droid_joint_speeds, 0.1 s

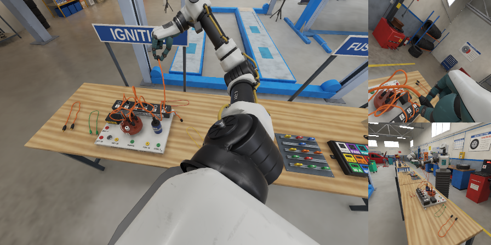R joints 38 69 88 114 -87 -46, 457 -437 454, 25 29 -92, 48 79 38, 3, tips 20 34 124, 16 59 125, 7 45 62, -10 43 56, -22 42 51. Torso joints 445. Base. Head -52 55. Camera 25 -70 736, 35 -45 -82, -79 -61 -1

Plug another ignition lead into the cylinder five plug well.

[-0.11, 0.14, 0.02, 0.16, 0.09, -0.07, 1.00, -0.021, 0.002, 0.000, 0.000, 0.000, 0.000, 0.000, 0.000, 0.000, 0.000, 0.000, 0.000, 0.000, 0.000, 0.000, 0.000, 0.133, 0.079, -0.01, 0.00, 0.00]
